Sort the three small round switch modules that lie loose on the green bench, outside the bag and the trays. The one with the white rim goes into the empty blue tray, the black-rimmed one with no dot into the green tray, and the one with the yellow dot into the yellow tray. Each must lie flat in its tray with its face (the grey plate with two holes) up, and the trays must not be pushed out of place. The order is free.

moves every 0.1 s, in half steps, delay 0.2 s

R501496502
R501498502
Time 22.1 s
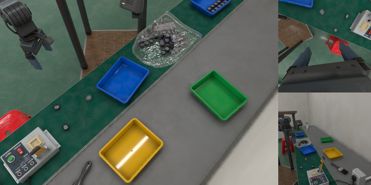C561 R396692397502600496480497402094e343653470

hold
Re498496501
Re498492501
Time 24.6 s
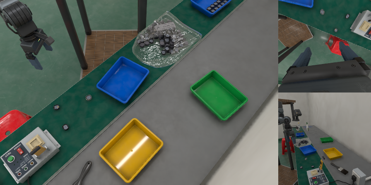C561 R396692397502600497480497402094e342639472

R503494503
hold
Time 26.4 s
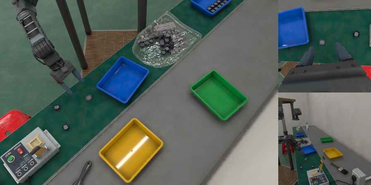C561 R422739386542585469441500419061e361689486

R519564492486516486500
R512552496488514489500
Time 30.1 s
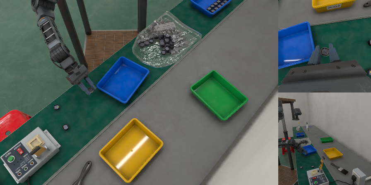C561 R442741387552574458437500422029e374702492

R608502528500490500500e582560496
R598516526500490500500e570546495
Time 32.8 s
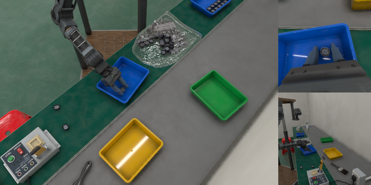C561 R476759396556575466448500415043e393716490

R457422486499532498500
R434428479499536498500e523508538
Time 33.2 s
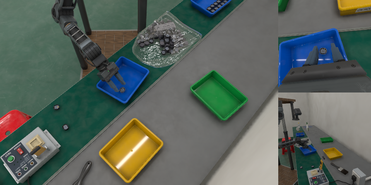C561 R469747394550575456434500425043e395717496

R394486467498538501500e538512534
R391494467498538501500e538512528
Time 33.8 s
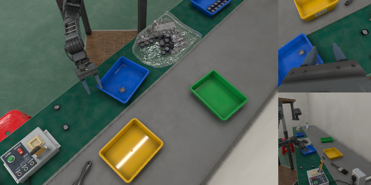C561 R434741382527573438408501461052e406721505

R392498469498540501500e533514481
R391502470498538501500e534514475
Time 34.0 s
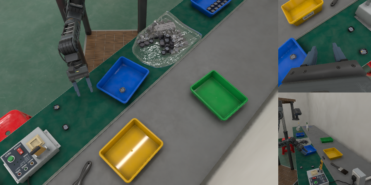C561 R425741380520573435404500471052e411722504

R394510470498538501500e536514468
R403524473497536500500e536512468
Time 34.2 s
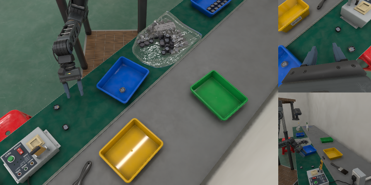C561 R414742376510573432401500485052e415724501

R417538477497534500500e539512471
R439544485498528501500e542510476
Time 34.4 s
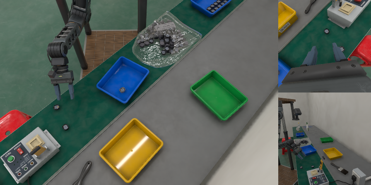C561 R403743373501573431400500499052e419725498

R460544489498524501500e546508478
R477534493498518501500e539506484
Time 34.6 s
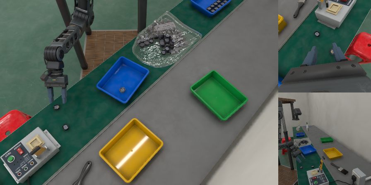C561 R393749371492572431401501512052e423726495

R487524497498512501500e530504489
R494510499
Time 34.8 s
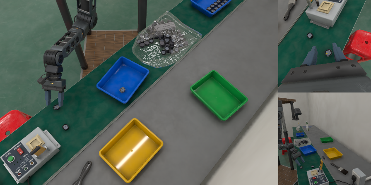C561 R391753370488572432402501518052e427727493

hold
hold
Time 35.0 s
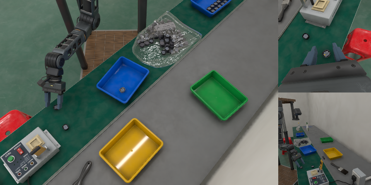C561 R390756370485572432402500521052e429727493

hold
R502504506
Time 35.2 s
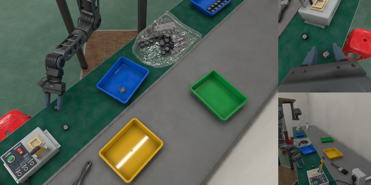C561 R390756370485572432402500521052e429727493

R503510510500500500493e502500509
R503516510e505500509
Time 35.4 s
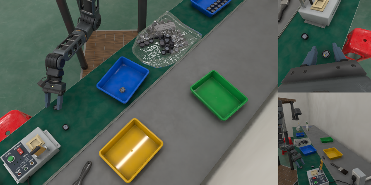C561 R390756370485572432402500521052e429727493

R501516507500500500489e503500507
R501514504
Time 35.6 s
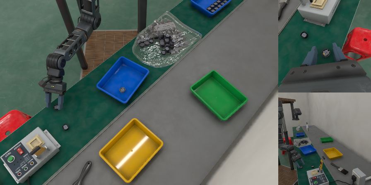C561 R390759371485572432402500521052e430727494

R500510503
R501504502
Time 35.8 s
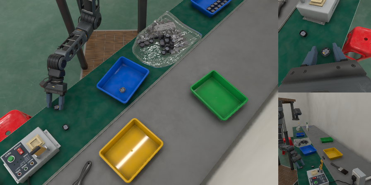C561 R390760371485572432402500521045e429727495

hold
hold
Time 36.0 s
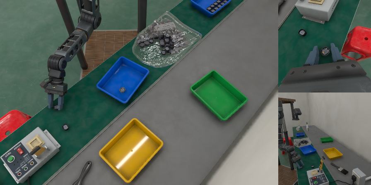C561 R390761371485572432402500521041e429727495

R500496503500500500460
hold
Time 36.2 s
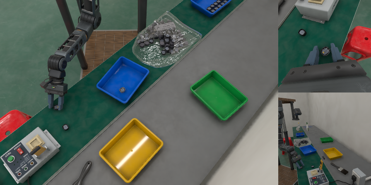C561 R390761371485572432402500521041e429727495

hold
hold
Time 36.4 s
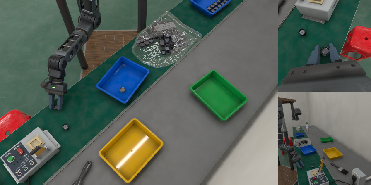C561 R390761371485572432402500521030e429727495

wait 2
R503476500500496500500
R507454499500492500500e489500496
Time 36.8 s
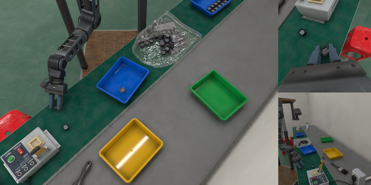C561 R390761371485572432402500521029e429727495

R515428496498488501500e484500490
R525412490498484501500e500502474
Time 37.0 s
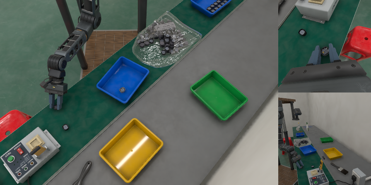C561 R391758371487572432402500519029e429727495

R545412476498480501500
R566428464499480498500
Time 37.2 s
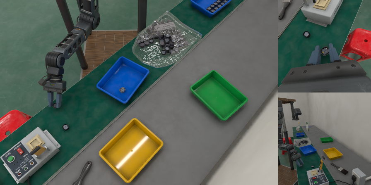C561 R392750370489571431401499515031e428727493

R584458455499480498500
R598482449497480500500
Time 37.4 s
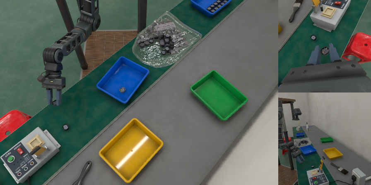C561 R400740366496571430400500505032e432728487

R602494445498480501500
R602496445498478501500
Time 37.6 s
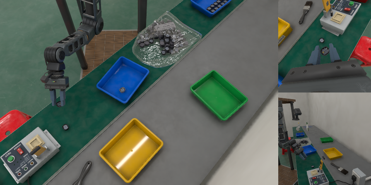C561 R407738362500571430400500500032e436728482

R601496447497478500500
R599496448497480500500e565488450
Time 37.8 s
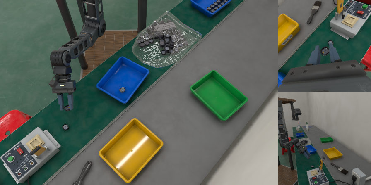C561 R421738355507571430400500490032e441727477

R599496448499480498500e571484448
R602496448499480498500e565482447
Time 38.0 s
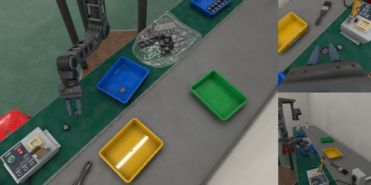C561 R431738349512570430401500483030e448726472

R598494446498480501500e568478447
R598494446498480501500e573472447
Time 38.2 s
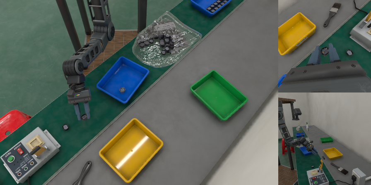C561 R442739343518570431403500475029e455725467

R601494447499480498500e565468447
R599496448499480498500e552468450
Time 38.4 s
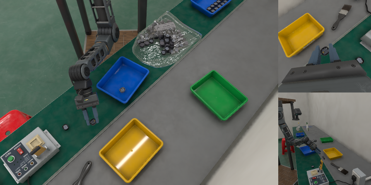C561 R450738339521570431405500470029e463722461

R599494448497480500500e545468451
R598494446497480500500e544464449
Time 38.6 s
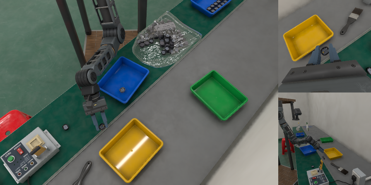C561 R461739333527569433407500463029e469718456

R597496448497480500500e554454446
R595502449499480498500e551452446
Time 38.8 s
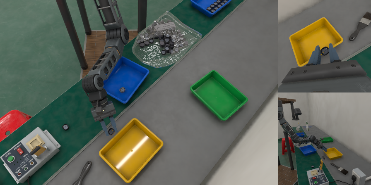C561 R472739328532569435410500456029e473715451

R586520456500482500500e532462454
R566540464498482501500
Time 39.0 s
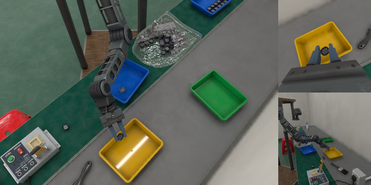C561 R485739321538568438415500448029e479709445

R544550475497486500500e509474470
R526552487499488498500e507480477
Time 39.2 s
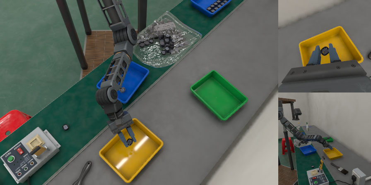C561 R491742317541569440417500444029e481706441

R512542496500492500500
R503528500500496500500
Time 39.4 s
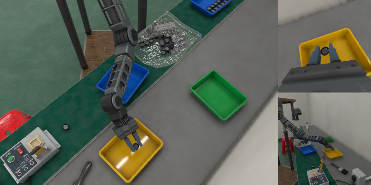C561 R497749315545568442421500438029e482704438

R501510502500498500500
hold
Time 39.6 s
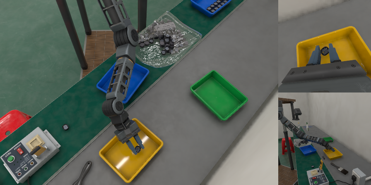C561 R497753315546568443422500437029e482703437

hold
hold
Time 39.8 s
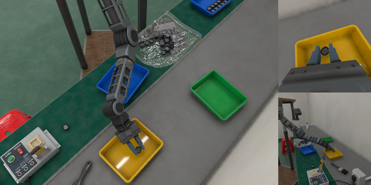C561 R497753315547568443423500437029e481703437

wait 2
R497496500
hold
R498496501
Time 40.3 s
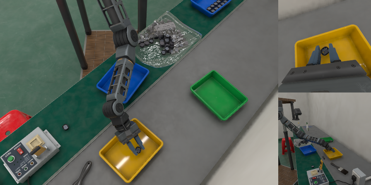C561 R497753315547568443423500437029e481703437

hold
hold
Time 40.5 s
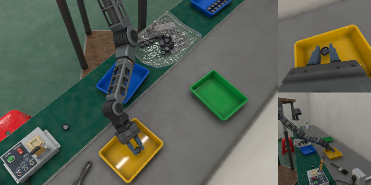C561 R497753314547568443423500437029e481703437

R498512501
R498528501
R498532501
